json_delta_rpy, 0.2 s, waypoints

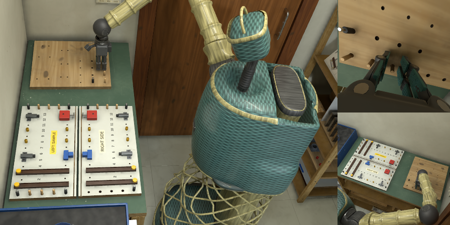R 655 -451 43, 0 -1 -100, 16 -99 1, 30. Base. Camera 479 1203 1472, -9 -69 -72, -99 -1 14

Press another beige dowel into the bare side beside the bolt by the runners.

{"arm": {"position": {"x": 0.1, "y": -0.3, "z": -0.2}, "grip": 0.00}, "base": {"forward": 0.1, "left": 0.0, "turn_left": 0.0}}
